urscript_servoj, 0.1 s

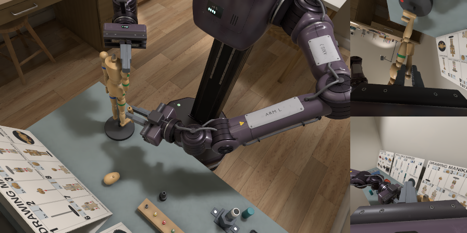R joints 65 65 -63 128 -21 -17 88, 547 -52 351, 70 68 -22, 70 -71 0, 0. L joints 92 40 -123 88 16 35 -85, 564 -14 202, 9 -97 -24, 97 14 -20, 14. Torso joints 722. Base. Camera 886 287 827, -52 -26 -81, -60 79 13
servoj([1.1380, 1.1422, -1.1072, 2.2298, -0.3633, -0.2945, 1.5290]) # right
rq_move(255) # right
servoj([1.6140, 0.6986, -2.1501, 1.5424, 0.2873, 0.6186, -1.4878]) # left
rq_move(222) # left
set_torso([0.722])
set_base([0.000, 0.000, 0.0000])

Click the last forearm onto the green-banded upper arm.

rq_move(254) # right
servoj([1.6293, 0.6712, -2.1669, 1.5000, 0.3373, 0.7511, -1.6037]) # left
rq_move(255) # left
set_base([0.000, 0.000, 0.0001])
